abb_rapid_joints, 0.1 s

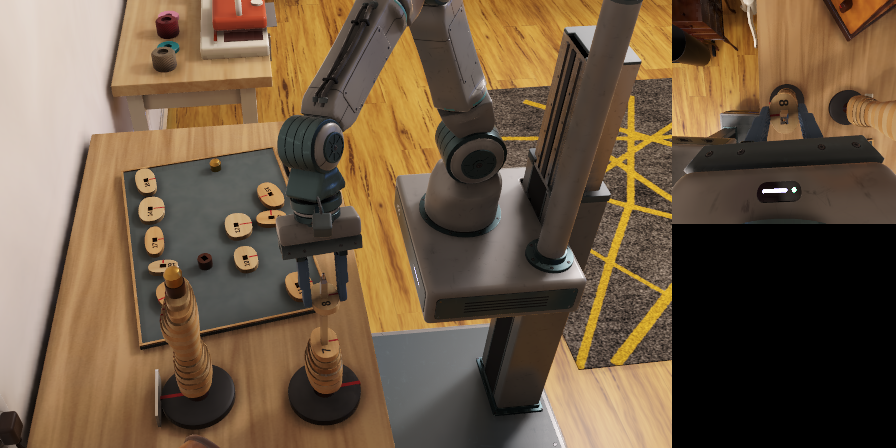R joints -1 16 50 104 2 52 132, 373 378 245, -4 33 -94, 99 11 -1, 40. Torso joints 497. Base. Camera 438 1070 1014, -9 -73 -67, -99 11 1
MoveAbsJ [-1.4,16.3,50.2,104.1,2.4,52.2,131.7], vmax, fine, tool0;
g_MoveTo 39.6;
Set_torso [496.7];
Set_base [0.0,0.0,0.0];

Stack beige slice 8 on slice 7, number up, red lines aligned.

MoveAbsJ [17.8,23.4,64.2,118.8,21.8,29.1,107.2], vmax, fine, tool0;
g_MoveTo 34.8;
Set_base [-0.1,0.0,0.0];
